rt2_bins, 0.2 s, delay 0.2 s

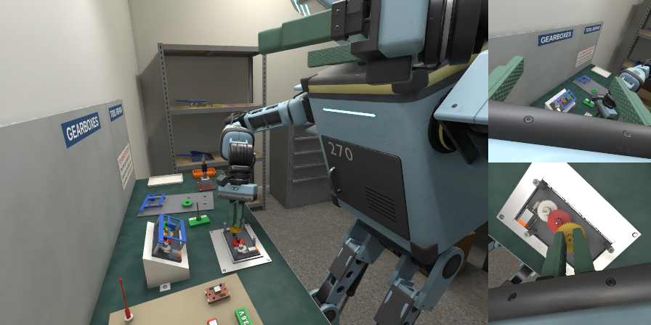R 391 -138 70, 18 25 -95, 79 -61 -2, 10. L 403 201 499, 56 -83 -7, -83 -55 -6, 110. Base. Camera 560 470 460, -30 -91 -30, -95 32 -2

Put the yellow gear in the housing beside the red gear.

0 128 128 126 127 127 128 238 128 128 128 128 128 128 0 128 128 128
